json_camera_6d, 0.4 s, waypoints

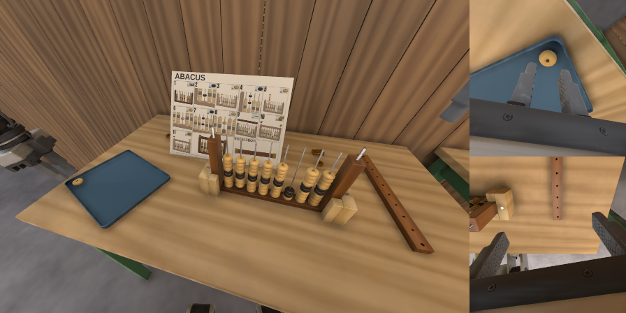R 416 -70 254, 0 76 66, 100 1 -2, 110. L -510 46 469, 23 69 69, -28 -63 72, 30. Base. Head 1 41. Camera 401, 0 -76 -66
{"right": {"position": [0.416, -0.070, 0.254], "rotation": [0.020, -0.655, 0.755, 1.000, 0.014, -0.015], "gripper": 0.110}, "left": {"position": [-0.510, 0.046, 0.469], "rotation": [-0.933, 0.358, -0.044, -0.276, -0.632, 0.724], "gripper": 0.030}, "base": [0.000, 0.000, 0.000], "head": [0.020, 0.715]}

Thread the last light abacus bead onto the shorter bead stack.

{"right": {"position": [0.416, -0.069, 0.254], "rotation": [0.020, -0.655, 0.755, 1.000, 0.013, -0.015], "gripper": 0.110}, "left": {"position": [-0.499, 0.074, 0.496], "rotation": [-0.933, 0.358, -0.045, -0.277, -0.632, 0.724], "gripper": 0.030}, "base": [0.000, 0.000, 0.000], "head": [0.020, 0.715]}
